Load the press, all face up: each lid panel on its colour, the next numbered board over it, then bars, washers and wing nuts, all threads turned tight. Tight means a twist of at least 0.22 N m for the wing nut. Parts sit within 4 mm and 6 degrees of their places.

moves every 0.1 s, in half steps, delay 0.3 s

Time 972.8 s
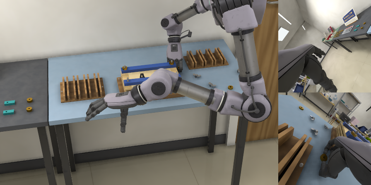C535 R540812732500600500501500400012t516527608i523565609m505544574r489540566l473537559e587708730 L468734538459589478591536478096t515512623i526395624m505394625r484394622l460398603e587721539

Rt500501499i500498499m500500498r500500498l500500498
R500502497m500500497r500500497
R502498499t501504500i500497500m500500497l500500497
R502488499m500500497r500500497
R500474500m500500497r500500497l500500498
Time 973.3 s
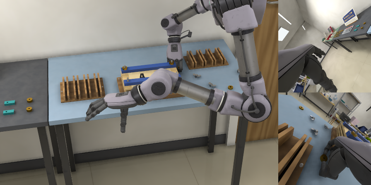C535 R540812732500600500501500400010t516527607i522562608m505544574r489540565l473537559e587708730 L468734538459589478591536478096t515512623i526395624m505394625r484394622l460398603e587721539

R498468501t500504499i499496498m500500497l500500498
R500470500m500500497r500500497l500500498
R502482499m500500497r500501498l500501498
R500492500t501504499m500500497r500501498
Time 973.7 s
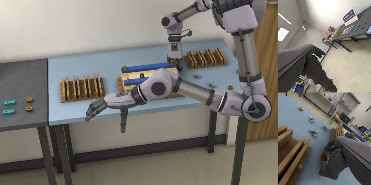C535 R541810732500600500501500400009t516529608i522562609m505544570r489540561l473537556e589706732 L468734538459589478591536478096t515512623i526395624m505394625r484394622l460398603e587721539

hold
Rr500501499l500501499
hold
R504492499499498498500
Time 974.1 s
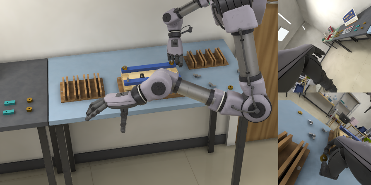C535 R541805732500600500501500400009t515529608i522562609m505544566r488541558l473538553e591702735 L468734538459589478591536478096t515512623i526395624m505394625r484394622l460398603e587721539

R510474497495496496500
R515452489493492493500
R516432474491488491500
R511428447490486490500
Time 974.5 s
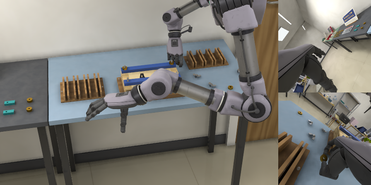C535 R541805732500600500501500400009t515529608i522562609m505544565r488542558l473539553e591702735 L468734538459589478591536478096t515512623i526395624m505394625r484394622l460398603e587721539

R506440422491486491500
R500458401497490492500
R496474392503494490500
R484480396507494493500
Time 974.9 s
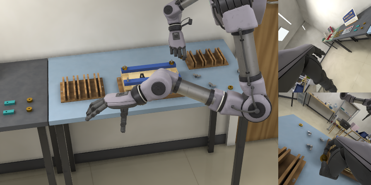C535 R544793727506600495508494401009t515529608i522562609m505544565r488542558l473539553e594692742 L468734538459589478591536478096t515512623i526395624m505394625r484394622l460398603e587721539

R471476405509490496500
R465472417507484503500
R460472420504476512500
R465478431500476517500
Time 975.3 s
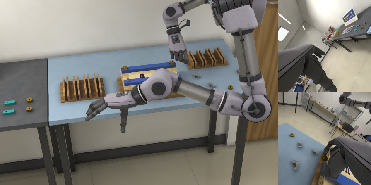C535 R544785706513599495515493401009t515529608i522562609m505544565r488542558l473539553e600700732 L468734538459589478591536478096t515512623i526395624m505394625r484394622l460398603e587721540

R480492448497482517500
R492500471498490511500
R496502488499496506500
R499500498
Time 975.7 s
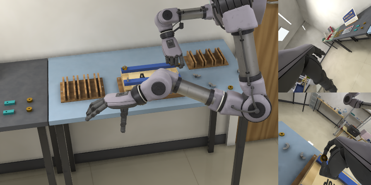C535 R535778686506600501531499405009t515529608i522562609m505544565r488542558l473539553e600716709 L468734537459588478591536478096t515512623i526395624m505394625r484394622l460398603e587721540

hold
hold
hold
R504510502
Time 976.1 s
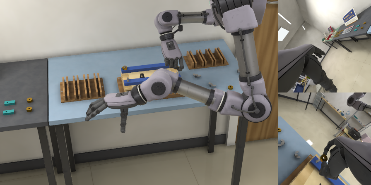C535 R533778682500600500535500406009t515529608i522562609m505544565r488542558l473539553e600718702 L468734538459589478591536478096t515512623i526395624m505394625r484394622l460398603e587721539

R506518505
R505522504
R503522500
R499518496
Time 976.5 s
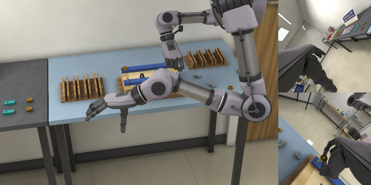C535 R534780682500600500535500406009t515529608i522562609m505544565r488542558l473539553e600718702 L468734538459589478591536478096t515512623i526395624m505394625r484394622l460398603e587721539

R498514494
R498516497
R500518500
R500518500
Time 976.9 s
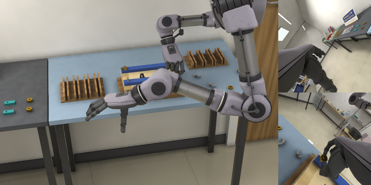C535 R535784682500600500535500406009t515529608i522562609m505544565r488542558l473539553e600718700 L468734538459589478591536478096t515512623i526395624m505394625r484394622l460398603e587721539

R501516502
hold
hold
R500500500
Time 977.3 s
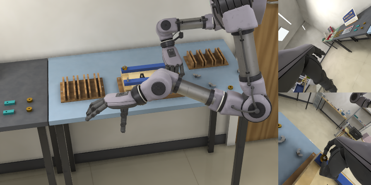C535 R534788682500600500535500406009t515529608i522562609m505544565r488542558l473539553e599719698 L468734538459589478591536478096t515512623i526395624m505394625r484394622l460398603e587721539

hold
Ri500497499
Rt501501500i500499500
Rt500499500i500501500
hold
Rt500499500
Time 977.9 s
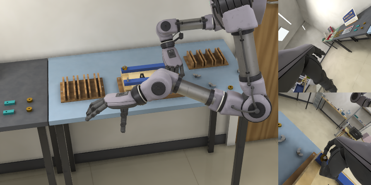C535 R534789682500600500535500406009t515529608i522562609m505544565r488542558l473539553e599720698 L468734538459589478591536478096t515512623i526395624m505394625r484394622l460398603e587721539

Rt500499500i500501500
Rt500498500i500502500
Rt500498500
R500498500i500502500m500500502r500500501l500500501
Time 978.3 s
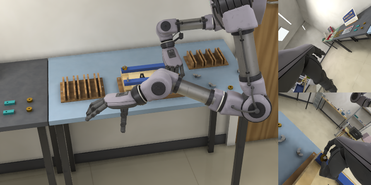C535 R534789682500600500535500406011t515528608i522563609m505544565r488542558l473539553e599720698 L468734538459589478591536478096t515512623i526395624m505394625r484394622l460398603e587721539

R500492500t500498500i500504500m500499505r500499504l500499504
R503482500m500500506r500499505l500499505
R515468507502498499500m500500506r500499505l500499504
R532458514502494499500m500500504r500499504l500499503
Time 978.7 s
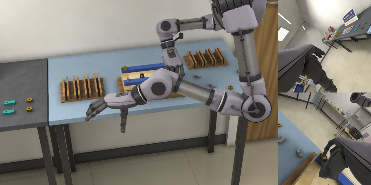C535 R534788682500600500535500406014t515525608i523565609m505544566r488542558l473539553e599720698 L468734538459589478591536478096t515512623i526395624m505394625r484394622l460398603e587721539

R558464520504488499500m500500503r500499503
R582478522504484499500
R598506516502484499500m500500501r500500501l500500501
R604532511499484498500
